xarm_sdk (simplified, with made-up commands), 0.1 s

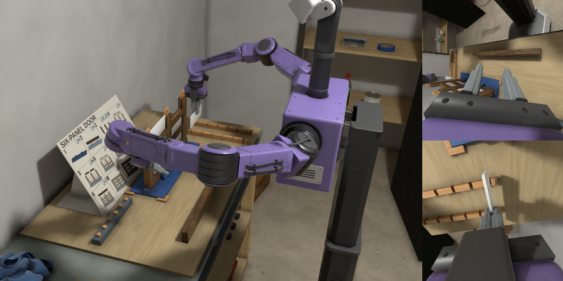R 596 -462 960, -1 -1 -100, 100 0 -1, 5. L 458 240 1123, -40 -59 -70, 12 73 -68, 40. Base. Camera -21 1411 1924, 24 -84 -49, -96 -29 3
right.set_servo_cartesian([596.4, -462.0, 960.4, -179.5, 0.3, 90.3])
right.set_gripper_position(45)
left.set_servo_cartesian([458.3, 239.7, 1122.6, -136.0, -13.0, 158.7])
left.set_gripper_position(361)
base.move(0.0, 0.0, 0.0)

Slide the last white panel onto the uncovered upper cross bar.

right.set_servo_cartesian([596.8, -461.8, 960.1, -179.5, 0.3, 90.3])
right.set_gripper_position(0)
left.set_servo_cartesian([458.9, 239.8, 1122.4, -136.0, -13.0, 158.8])
